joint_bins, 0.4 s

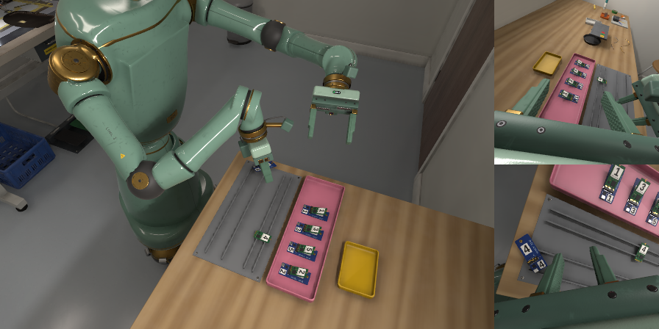R joints 68 22 -48 102 98 -144 -111, 575 -133 69, 32 -4 -95, 60 -76 23, 41. L joints 89 11 -59 54 -94 65 -66, 702 -51 188, 23 -86 -46, -97 -26 0, 81. Torso joints 219. Camera 785 -662 732, -30 60 -74, 89 45 0

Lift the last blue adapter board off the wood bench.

176 109 54 98 178 138 134 95 129 127 128 126 128 129 127 188 128
